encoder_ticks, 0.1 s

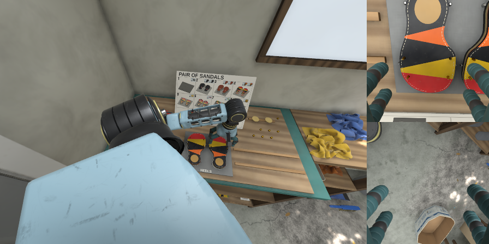R joints -23 58 0 132 43 -79 35, 363 -315 963, 26 0 -96, 96 0 26, 92, tips 18 -54 131, 19 54 131, -19 54 131, -19 -54 131. L joints 7 35 -16 115 37 -107 -7, 399 267 954, 1 1 -100, -83 56 0, 92, tips 18 54 131, 19 -54 131, -19 -55 131, -19 54 131. Torso joints 839. Base. Head 63 53. Camera 86 65 1531, 27 54 -80, 89 -45 0
1783,2709,2053,3548,2535,1147,2448,92,18,-54,131,19,54,131,-19,54,131,-19,-54,131,2129,2449,1867,3351,2472,827,1973,92,18,54,131,19,-54,131,-19,-55,131,-19,54,131,839,0,0,2048,2766,2652

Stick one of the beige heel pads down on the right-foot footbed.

1783,2709,2054,3549,2536,1146,2448,92,18,-54,131,19,54,131,-19,54,131,-19,-55,130,2144,2463,1862,3361,2493,813,1987,92,18,54,131,19,-55,131,-19,-54,131,-19,54,131,839,0,0,2048,2766,2652
